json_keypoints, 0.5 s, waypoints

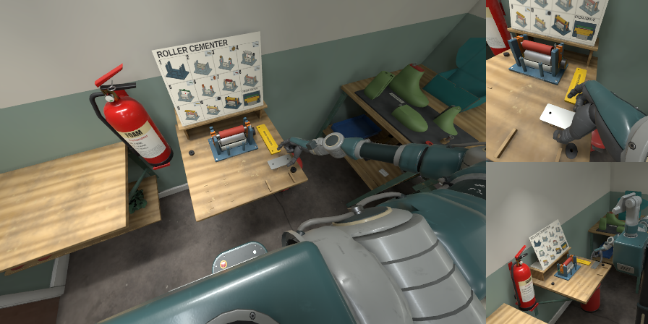R 433 -330 71, -1 50 -87, 100 4 1, 52, tips 14 1 124, 15 93 125, 6 44 74, -10 40 68, -21 39 59. Base. Head -19 59. Camera 116 -28 689, 48 -16 -86, -32 -95 0
{"arm": {"points": [434.2, -389.4, 175.5, 396.9, -331.0, 71.1, 469.1, -328.2, 71.9], "thumb": [13.8, 1.2, 124.0], "index": [14.7, 93.2, 125.3], "middle": [6.2, 43.8, 73.7], "ring": [-9.9, 40.4, 67.8], "little": [-21.2, 38.8, 59.3]}, "base": [0.0, 0.0, 0.000], "head": [-0.328, 1.033]}

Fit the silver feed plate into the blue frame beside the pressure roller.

{"arm": {"points": [427.5, -390.6, 147.1, 388.9, -332.4, 42.6, 463.8, -330.0, 43.2], "thumb": [15.2, -0.8, 124.4], "index": [14.8, 94.0, 125.7], "middle": [6.3, 43.8, 73.8], "ring": [-9.9, 40.4, 66.1], "little": [-21.4, 39.3, 58.8]}}
